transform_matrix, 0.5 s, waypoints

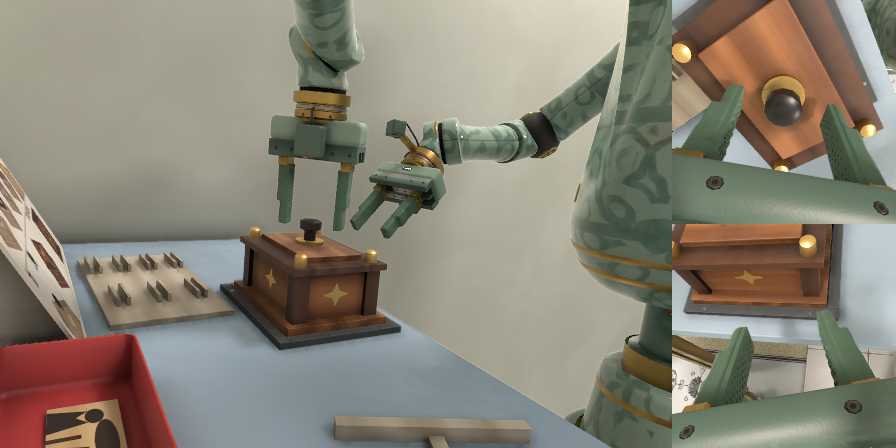R 416 69 98, 20 76 -62, 97 -25 0, 50. L 432 220 123, 1 -1 -100, -96 -26 -1, 60. Base. Camera 100 756 231, 48 -86 -18, -86 -50 9
right matrix: 0.152 0.969 0.197 0.416 0.601 -0.249 0.759 0.069 0.784 0.003 -0.620 0.098; gripper: 0.050
left matrix: 0.263 -0.965 0.010 0.432 -0.965 -0.263 -0.011 0.220 0.014 -0.007 -1.000 0.123; gripper: 0.060
base: 0.000 0.000 0.000

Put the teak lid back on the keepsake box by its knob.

right matrix: 0.152 0.969 0.197 0.416 0.601 -0.249 0.759 0.069 0.785 0.004 -0.620 0.099
left matrix: 0.255 -0.967 0.012 0.431 -0.967 -0.255 -0.013 0.221 0.015 -0.008 -1.000 0.191
